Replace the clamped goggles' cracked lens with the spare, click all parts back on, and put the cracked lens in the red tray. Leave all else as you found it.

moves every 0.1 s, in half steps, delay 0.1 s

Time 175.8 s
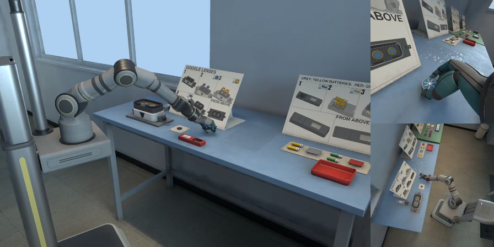C522 R528645588526585546587500451019t513518604i513561605m505537560e440562540

Rm500500497
Ri502484496
Rm500500497
hold
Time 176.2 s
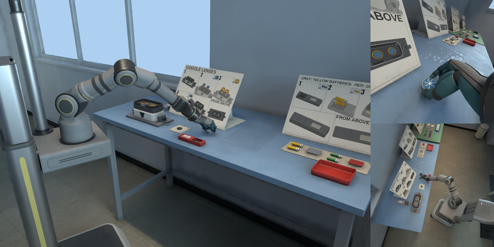C522 R528645588526585546587500451018t512518604i513561605m505537556e440562540

hold
R501476496500502500500m500501498
R504454487500504500500e488478488
R515438457500514500500
R528438424500522500500
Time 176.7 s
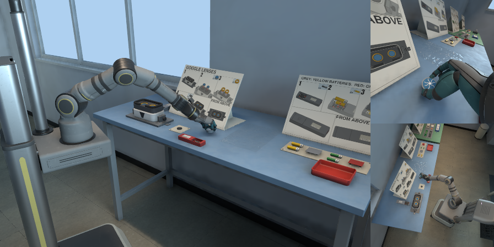C522 R528641587526585545587500450019t512518604i513561605m505537553e438559539

R539448394500532500500
R544460381500536500500
R547468374500540500500
R546476378500538500500
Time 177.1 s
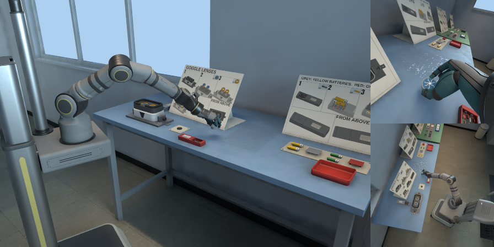C522 R535633570534585540577500436019t512518604i513561605m505538553e436556534

R539480398500532500500
R529486420500524500500
R516490453500516500500
R508496476
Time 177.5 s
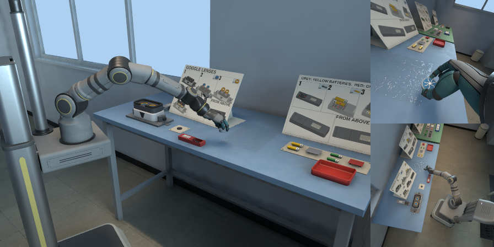C522 R541630554540585534564500423019t512518604i513561605m505538553e437558531

hold
hold
hold
Rt503517496
B502496500
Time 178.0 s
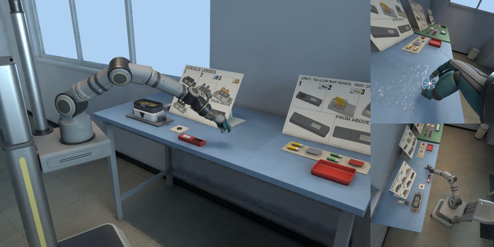C522 R542629552541585533562500422019t512518604i513561605m505538553e437558531

B505489500
B509480500
B512471500
B515463500
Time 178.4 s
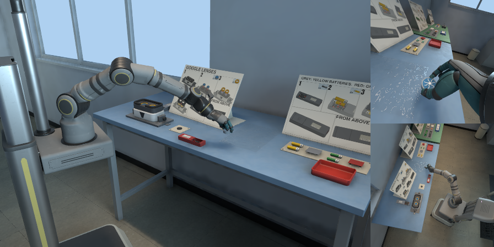C522 R547629549541585533562500422019t514518604i513561605m505538553e444558527

B518456500
B521450500
B523444500
B525440499
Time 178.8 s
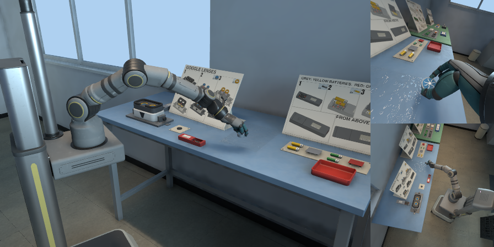C522 R560629538541585533562500422019t514518604i513561605m505538553e456558518

B527436499
B528434500
B528432500
B528431500
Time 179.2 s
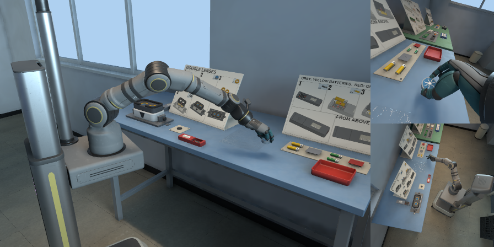C522 R586629519541585533562500422019t514518604i513561605m505538553e485558497

B528432500
B528434500
B526438499
B524442499
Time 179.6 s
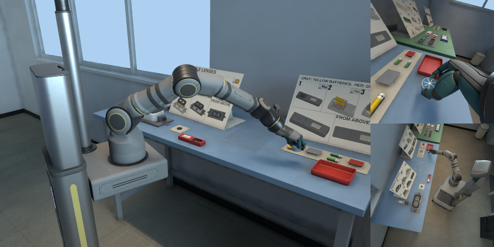C522 R611629501541585533562500422019t514518604i513561605m505538553e508558479

B522447500
B520453500
B517459500
B514467500
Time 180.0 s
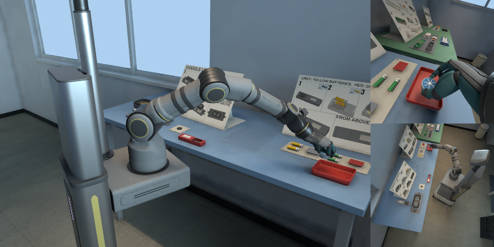C522 R629630487541585533562500422019t514518604i513561605m505538553e526558466

B510475500
B507484500
B503492500
hold
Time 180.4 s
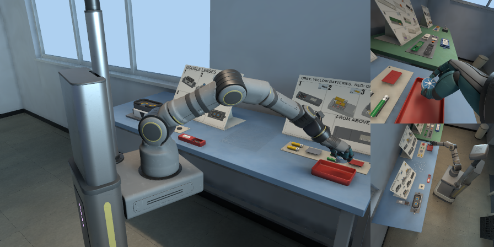C522 R637630481541585533562500422019t514518604i513561605m505538553e533558461

Rt500516496
hold
hold
R489516508
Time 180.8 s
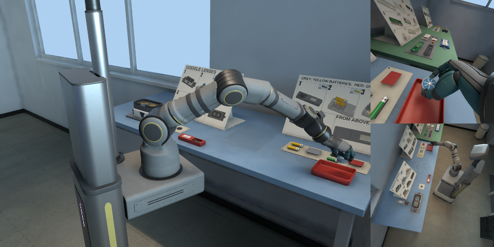C522 R637629481541585533562500422019t513518604i513561605m505538553e532558461

R476534516
R471556519
R473568519
R484566511
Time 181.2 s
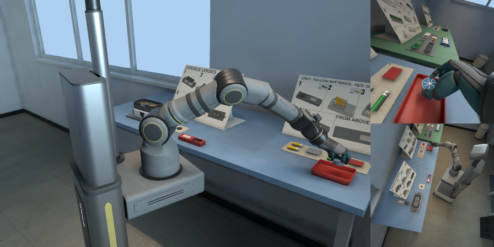C522 R634635483541585533562500422019t512518604i513561605m505538553e533559463

R491554506t502512497i501488497
R496532503t500504499i500496499
R498516500t500499500i500501500
Rt500499500i500501500
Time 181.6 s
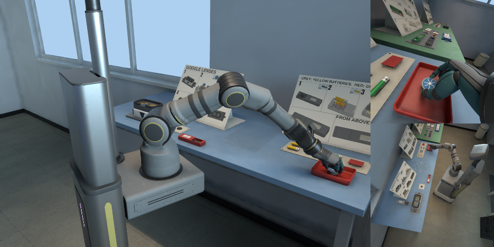C522 R632643485541585533562500422019t512517604i513561605m505538553e534561464

Rt500498500i500502500
Rt500498500i500502500
Rt500494500i500506500m500500501
Ri500505500m500499505
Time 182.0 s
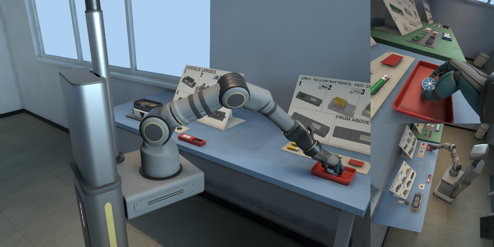C522 R632644485541585533562500422023t512515604i513564605m505538553e535562464

Rm500499506
Rm500499506
Rm500500505
hold
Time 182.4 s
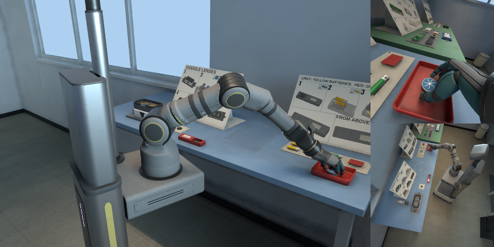C522 R632644485541585533562500422030t512510604i513568605m505536560e535561464

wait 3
R500500498
hold
hold
R500480500t501495500i500505500
R500456500t501498500i500503500
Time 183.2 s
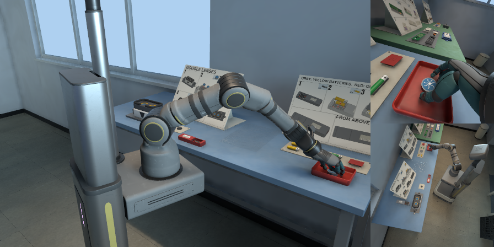C522 R632644484541585533562500422030t512510604i513569605m505537562e534561464

R494426499t501493500i500507500
R481406497t500489500i500511500
R455402498t500484499i500515499
R428408494t500486499i500513499
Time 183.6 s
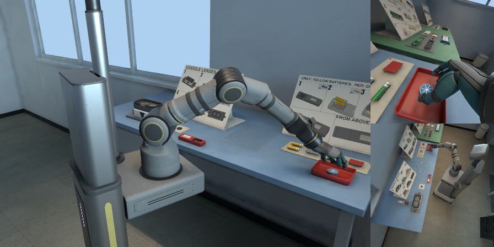C522 R631632484541585533562500422045t513500605i513579605m505537562e529553463

R408422494
R403434492
R416448494
R436462495
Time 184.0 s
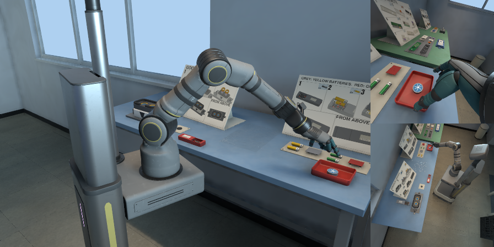C522 R618620483542585533562500422060t513489603i513588604m505537562e518541463

R461478497
hold
hold
hold
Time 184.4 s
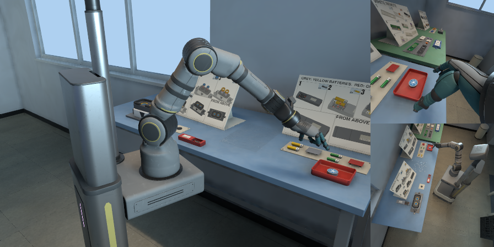C522 R610615482541585533562500422060t513489603i513587604m505537562e510535464

hold
hold
hold
hold
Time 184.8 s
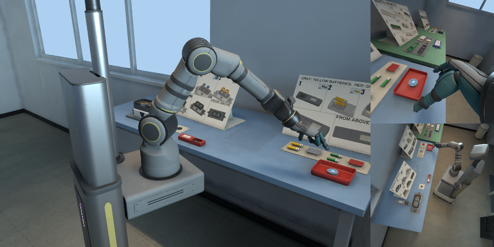C522 R610615483541585533562500422060t513489603i513587604m505537562e510535464

hold
hold
hold
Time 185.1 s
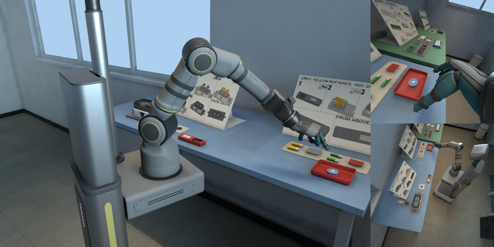C522 R610615483541585533562500422060t513489603i513587604m505537562e510535464

hold
hold
hold
hold
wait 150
done
